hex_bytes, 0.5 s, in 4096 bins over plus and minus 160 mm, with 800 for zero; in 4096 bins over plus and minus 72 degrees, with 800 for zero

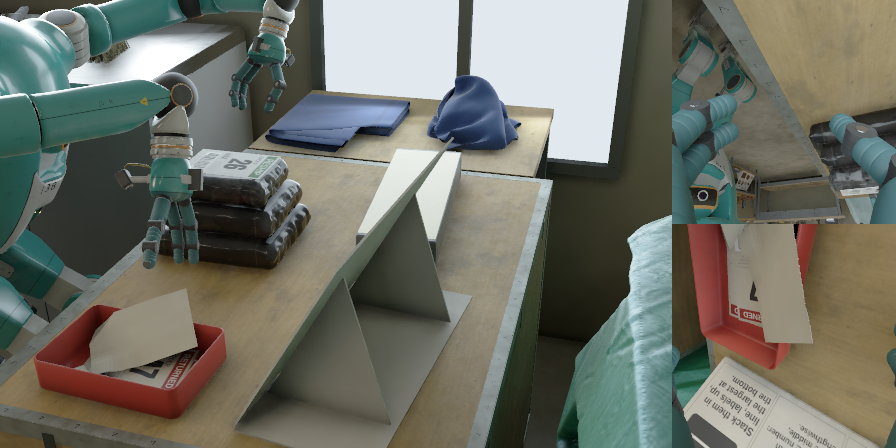R -256 590 1066, -5 89 -45, 10 46 88, 126, tips 0 -86 139, 12 85 140, -12 85 140. L -188 573 1706, -28 86 -43, 77 -7 -64, 69, tips 0 44 145, 12 -42 147, -12 -43 146. Base. Camera 713, -1 45 89, 100 3 0

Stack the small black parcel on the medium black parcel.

81578990283F7F57EC000800800800800800800800800800800800800800800800729800800800800800800800800800800800800
